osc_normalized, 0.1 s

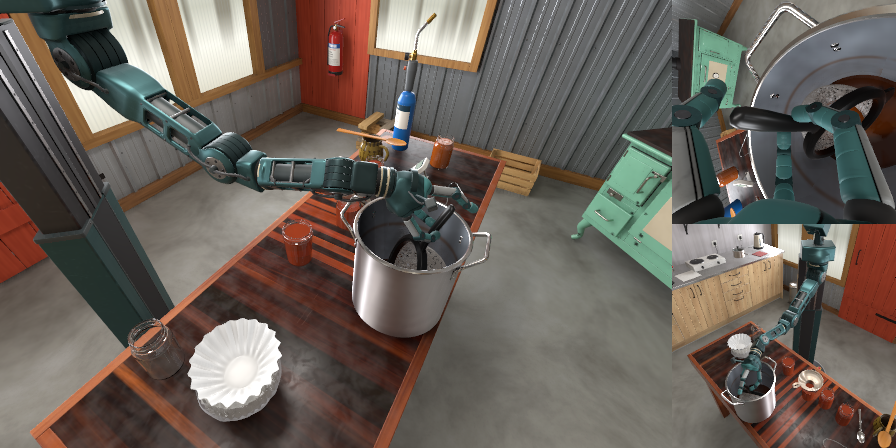R 742 -383 250, 67 -20 -72, -69 21 -70, 62, tips 0 -78 152, 17 10 149, -17 10 149. Camera 400 -832 708, 19 73 -66, 97 -24 1

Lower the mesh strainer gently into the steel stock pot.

[0.019, -0.005, -0.006, 0.000, 0.000, 0.000, 0.36, 0.000, 0.000, 0.000, 0.000, 0.000, 0.000, 0.000, 0.000, 0.000]
